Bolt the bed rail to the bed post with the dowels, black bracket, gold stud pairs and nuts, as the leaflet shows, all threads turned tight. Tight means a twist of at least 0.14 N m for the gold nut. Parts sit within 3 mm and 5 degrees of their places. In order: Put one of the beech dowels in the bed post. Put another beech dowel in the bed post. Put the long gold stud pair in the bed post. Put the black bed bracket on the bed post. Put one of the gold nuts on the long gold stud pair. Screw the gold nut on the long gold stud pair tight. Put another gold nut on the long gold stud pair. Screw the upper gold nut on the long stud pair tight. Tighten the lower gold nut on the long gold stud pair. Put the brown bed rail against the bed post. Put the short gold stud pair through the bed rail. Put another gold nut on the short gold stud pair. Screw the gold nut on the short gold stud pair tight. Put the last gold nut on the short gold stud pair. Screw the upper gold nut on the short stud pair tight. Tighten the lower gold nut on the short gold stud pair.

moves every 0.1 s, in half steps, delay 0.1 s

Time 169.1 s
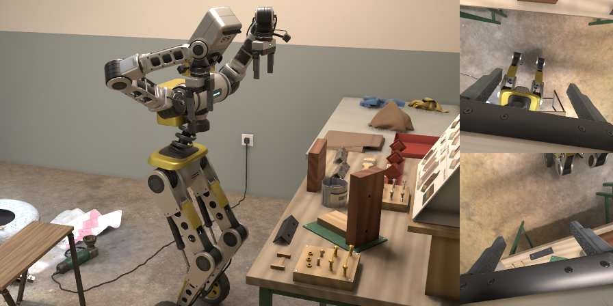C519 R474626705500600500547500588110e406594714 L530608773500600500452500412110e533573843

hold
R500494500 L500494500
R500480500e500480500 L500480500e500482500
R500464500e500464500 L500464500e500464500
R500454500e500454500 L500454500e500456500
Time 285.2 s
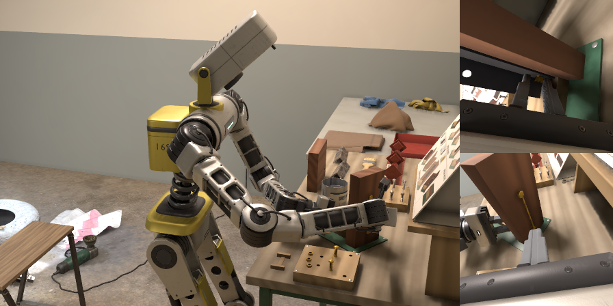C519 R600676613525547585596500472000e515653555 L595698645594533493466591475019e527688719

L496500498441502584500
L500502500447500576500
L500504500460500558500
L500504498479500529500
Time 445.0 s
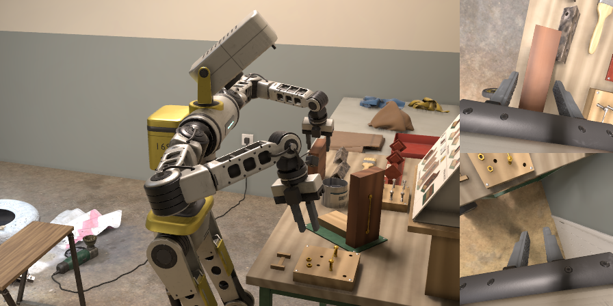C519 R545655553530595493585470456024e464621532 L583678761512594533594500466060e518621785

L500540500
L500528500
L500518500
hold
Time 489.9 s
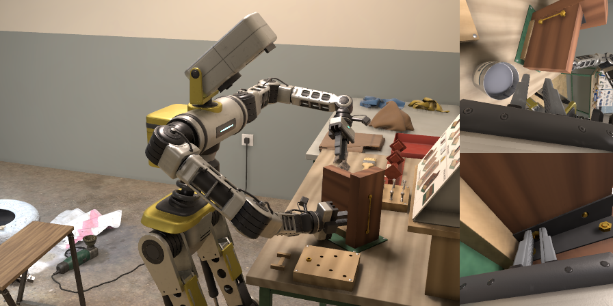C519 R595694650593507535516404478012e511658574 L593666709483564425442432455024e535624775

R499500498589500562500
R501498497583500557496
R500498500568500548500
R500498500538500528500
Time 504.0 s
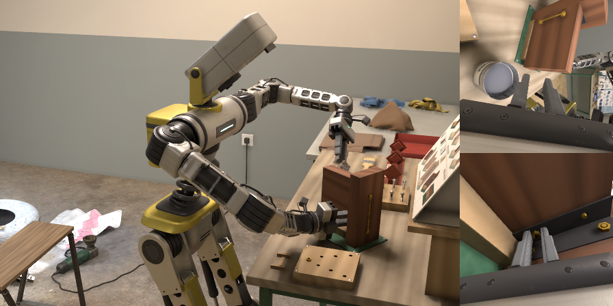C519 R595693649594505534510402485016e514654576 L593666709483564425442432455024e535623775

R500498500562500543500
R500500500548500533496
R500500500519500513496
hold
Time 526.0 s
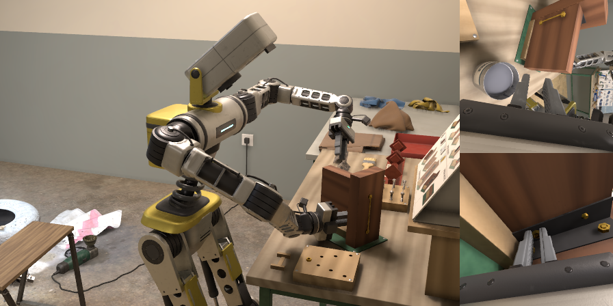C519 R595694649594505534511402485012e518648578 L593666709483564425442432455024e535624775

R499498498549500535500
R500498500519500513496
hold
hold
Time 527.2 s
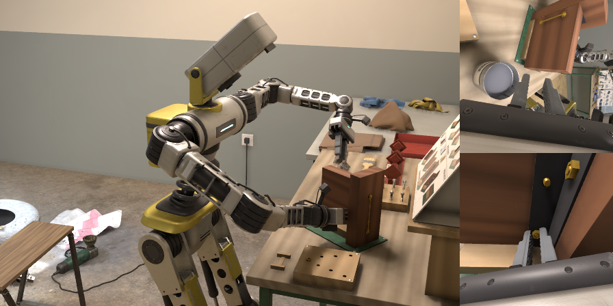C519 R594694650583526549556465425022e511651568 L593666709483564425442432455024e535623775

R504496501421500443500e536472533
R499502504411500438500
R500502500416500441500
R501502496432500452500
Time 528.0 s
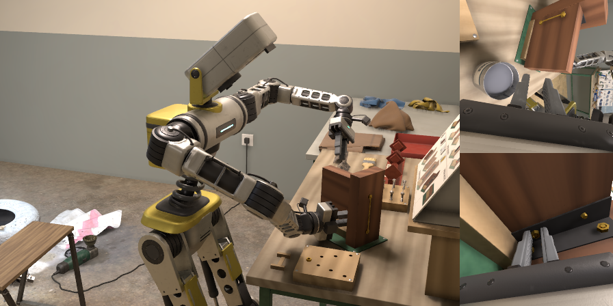C519 R595694649594505535511402485012e519647578 L593666709483564425442432455024e535624775

R500500500579500557500
R500498500587500562496
R500498500582500558500
R500498500567500546500
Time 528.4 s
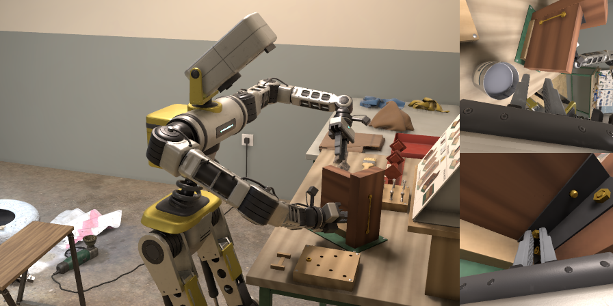C519 R595694649589521541543433440012e514648571 L593666709483564425442432455024e535624775

R500498500540500527500
R501498497510500505510
R499498498472500479505
R504494494442502458500
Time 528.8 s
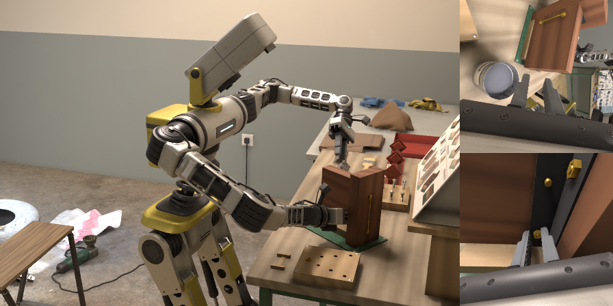C519 R594694650583526549556466425021e511650568 L593666709483564425442432455024e535624776

R502496499421500443500
R499500504410500436500e532482540
R500502500416500441500
R503502497432500452500
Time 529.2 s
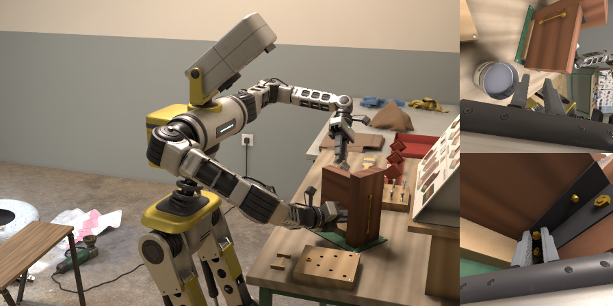C519 R595693650591515538532416456017e517647574 L593666709483564425442432455024e535624775

R503502495462500472500e502510514
R501502497492500494491
R500502500528500521500
R500500500557500541500
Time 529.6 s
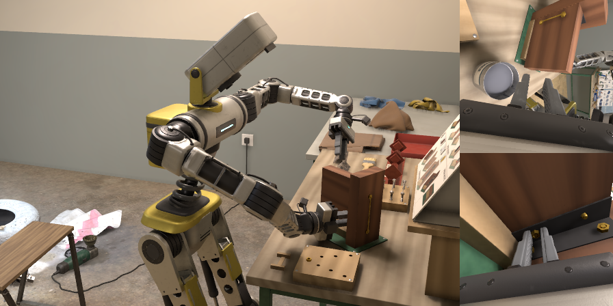C519 R595694649594505535511402485012e518648578 L593666709483564425442432455024e535623775

R500500500578500555500
R500498500589500562496
R500498500582500558500
R499498498567500546500
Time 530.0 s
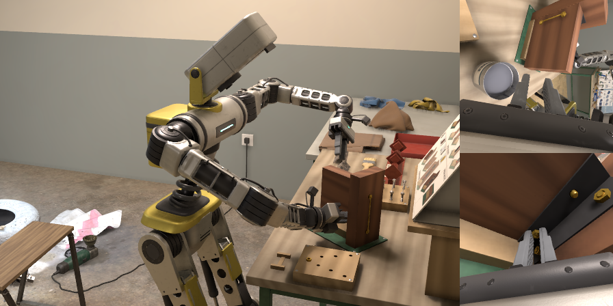C519 R595694649589520542544433440012e514649571 L593666709483564425442432455024e535623775

R499498498540500527500
R501498497510500505510
R502496499472502479504
R505494496442502458500
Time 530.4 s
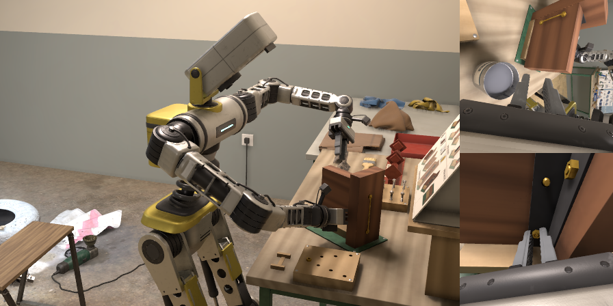C519 R594694650583526550556466425022e511651568 L593666709483564425442432455024e535623776

R501500504419500444500
R499502503410500436500
R500502500418500442500
R503502495432500452500e521494531
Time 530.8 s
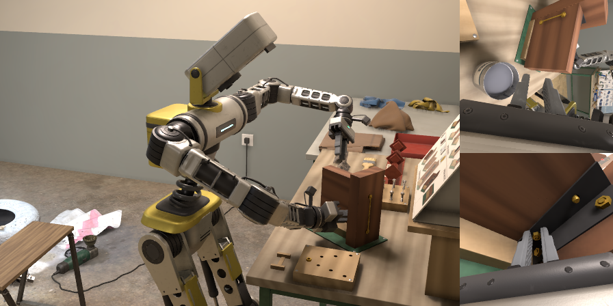C519 R595693650592514537531416456016e516648574 L593666709483564425442432455024e535623775

R503502497460500473500
R502500499492500494492
R500500500533500525500
R500498500562500543500
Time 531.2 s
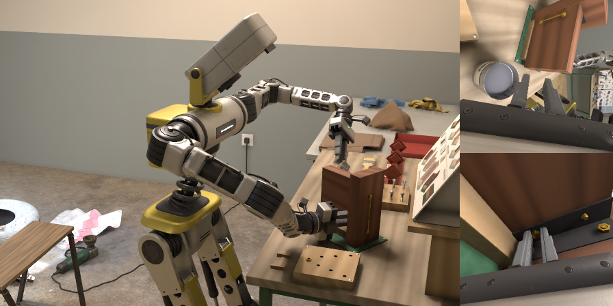C519 R595694649594505535511402485012e519647579 L593666709483564425442432455024e535624775

R500498500548500533500
R500498500519500513496
hold
hold
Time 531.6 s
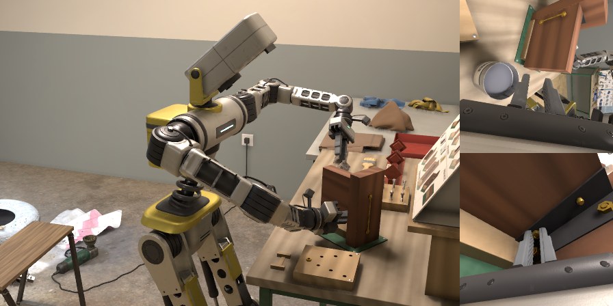C519 R595693649592515537531415457012e516647574 L593666709483564425442432455024e535624775

R500500500529500520490
R500500500560500542500
R502500499573500550500
R502500499568500548500
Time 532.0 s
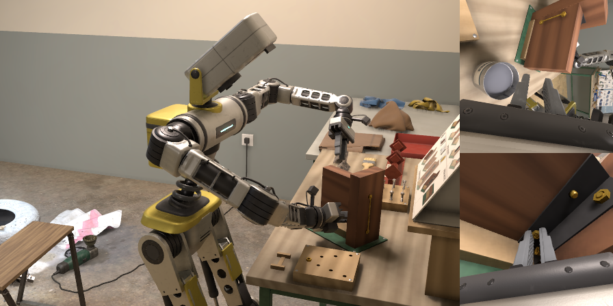C519 R595693649589520541543432441012e515648572 L593666709483564425442432455024e535624775

R500498500543500530500
R501500497511500507510
R500498500475500481505
R503494497444502457500
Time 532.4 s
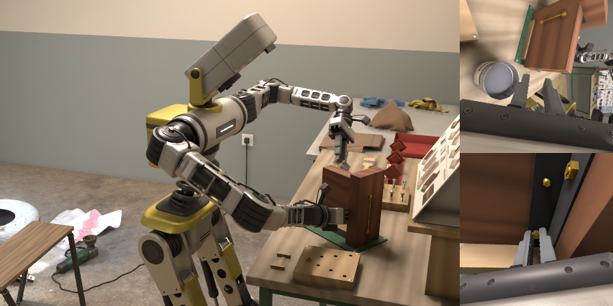C519 R595694650583526549556465425017e511650568 L593666709483564425442432455024e535624775

R500496500421500443500e531476532
R499502503411500438500
R500502500417500443500
R503502497432500452500
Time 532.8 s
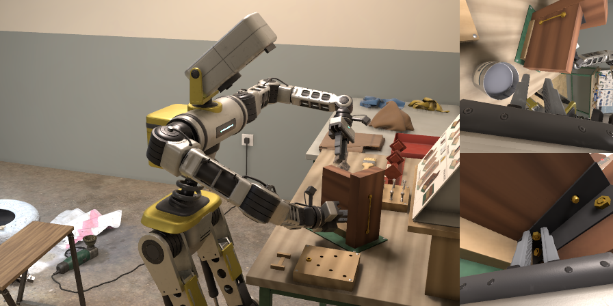C519 R595693650591515538532416456017e517647574 L593666709483564425442432455024e535624775

R503502497462500472500
R502502499492500494490
R500500500527500519500
R500498500557500541500
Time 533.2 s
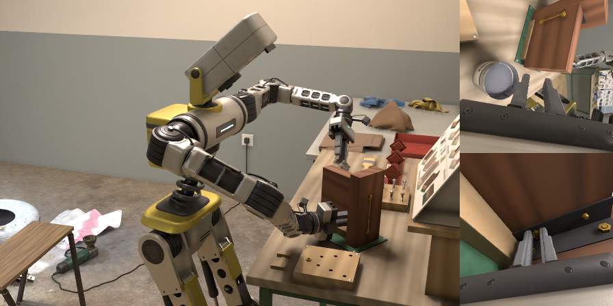C519 R595694649594505534511402485012e519647579 L593666709483564425442432455024e535624775

R500500500579500557500
R500498500589500562500
R499498498583500557500
R499498498567500546500
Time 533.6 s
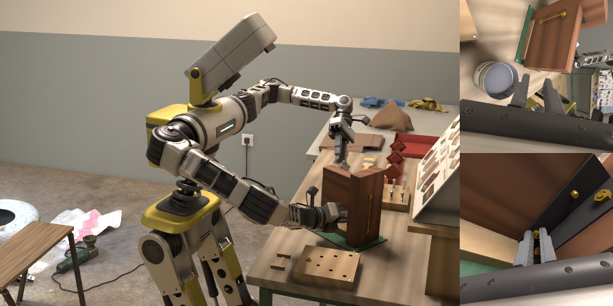C519 R595694649589521541544433440012e514648572 L593666709483564425442432455024e535624775

R499498498538500528500
R499498498510500505510
R500496500475500481505
R504492494442502458500
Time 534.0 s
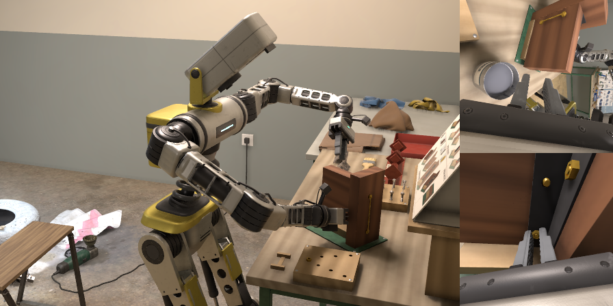C519 R594694650583526549556465425021e511650569 L593666709483564425442432455024e535624776

R500496500421500443500
R499502503411500438500
R500502500417500443500
R503502497432500452500
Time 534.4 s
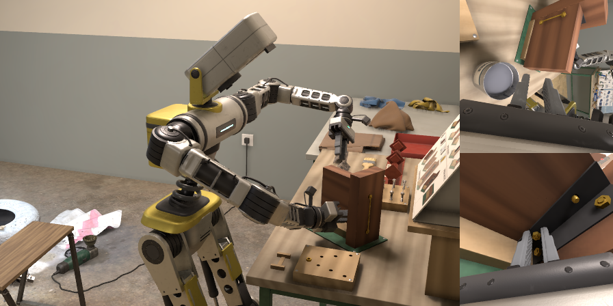C519 R595693650592515537532416456017e516647574 L593666709483564425442432455024e535624775

R503502495462500472500
R501500497492500494490
R500500500527500519500
R500496500556500539500
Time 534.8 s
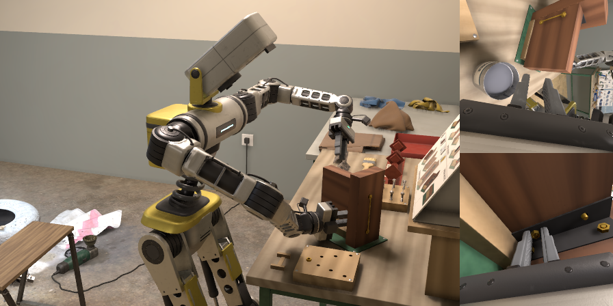C519 R595694649594506534511402485012e518647578 L593666709483564425442432455024e535624775

R500498500579500557500
R500498500589500562500
R500498500583500557500
R500498500568500548500
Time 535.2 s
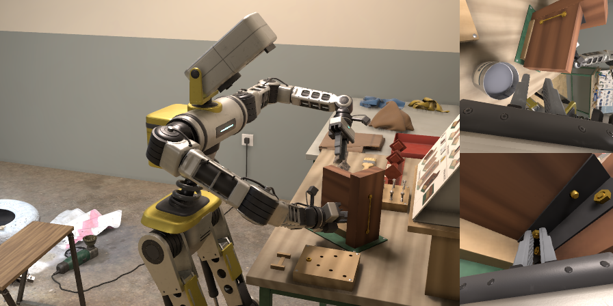C519 R595694649589521541543432441012e514648571 L593666709483564425442432455024e535624775

R500498500540500527500
R500498500512500505510
R500496500475500481505
R503492497445502459500
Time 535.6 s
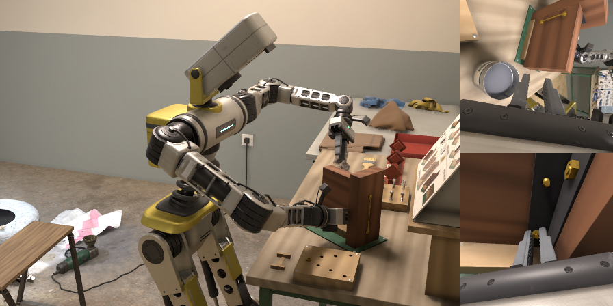C519 R594694650583526549555465425020e511651568 L593666709483564425442432455024e535624775

R501498504422500445500e534474533
R499502504411500438500
R500504500417500443500
R501504496432500452500
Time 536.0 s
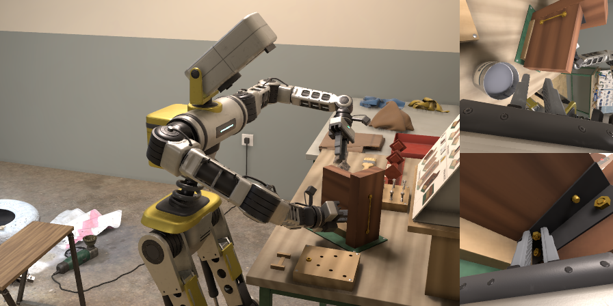C519 R595693650592515537531416456017e517647575 L593666709483564425442432455024e535624775

R501502497462500472500e502510514
R500502500492500496490
R500502500533500525500
R500500500562500543500
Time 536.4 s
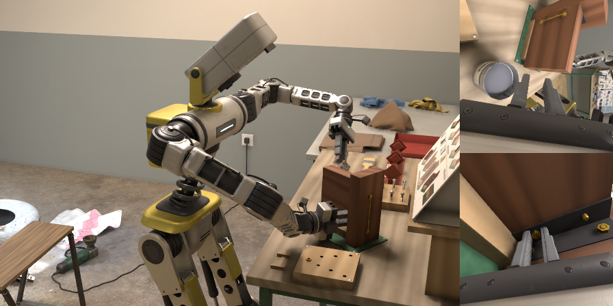C519 R595694649594505534511402485014e518648578 L593666709483564425442432455024e535623775

R500498500548500533500
R500498500521500512500
R500498500505500503500
hold
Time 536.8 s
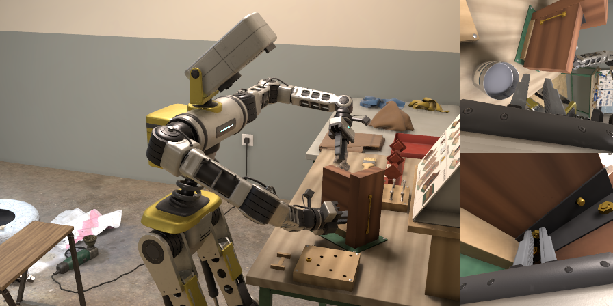C519 R595694649592514537531415458012e516648574 L593666709483564425442432455024e535623775

hold
hold
R500498500532500521500
R500498500562500543500
R500498500575500551500
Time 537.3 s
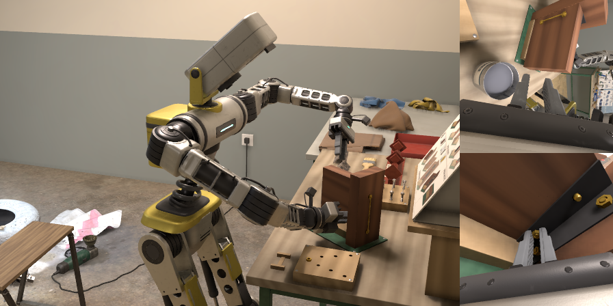C519 R595694649590519540539425446012e515648573 L593666709483564425442432455024e535623775

R500498500572500548500
R500498500546500532500
R500498500513500506510
R500498500472500479504
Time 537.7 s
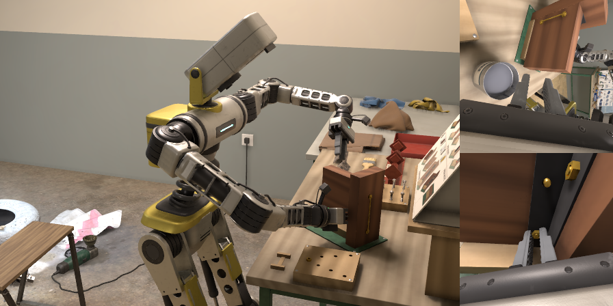C519 R595693649583526549555465424013e511651568 L593666709483564425442432455024e535623775

R503494497440502456500
R500496500424500447500
R499502503423498445500
R500504500423500445500
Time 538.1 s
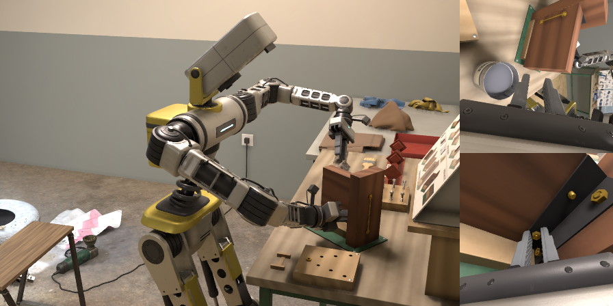C519 R595693650591517539537422449017e515648572 L593666709483564425442432455024e535623775

R501504497429500449500e522496535
R501502497455500470500
R500500500484500490490
hold
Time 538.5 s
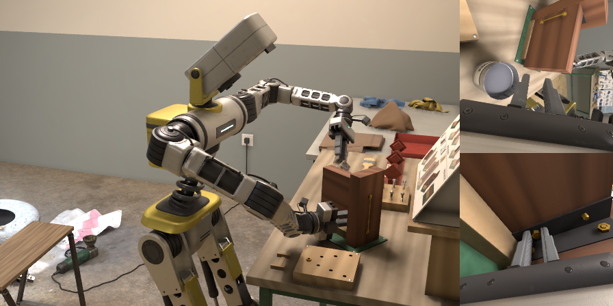C519 R595693649594505534510402486017e519647578 L593666709483564425442432455024e535624775

hold
hold
R500498500506500504500
R500498500530500522500
R500498500560500542500
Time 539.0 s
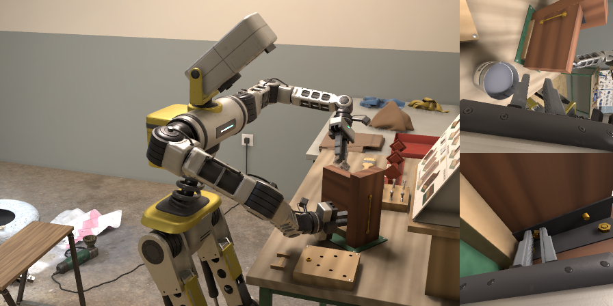C519 R595694649594506535513402483013e518647578 L593666709483564425442432455024e535624775

R500498500575500550500
R500498500570500547500
R499498498543500530500
hold
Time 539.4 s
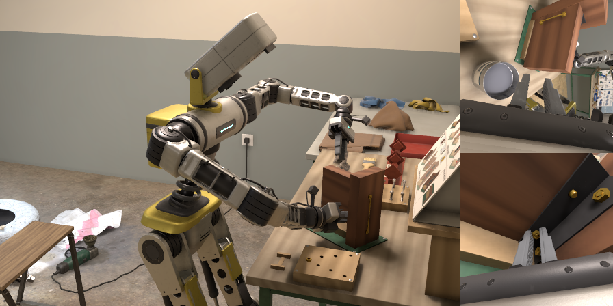C519 R595693649589520541543431441012e515648572 L593666709483564425442432455024e535624775

hold
hold
R501500497497500499510
R501500497497500499506
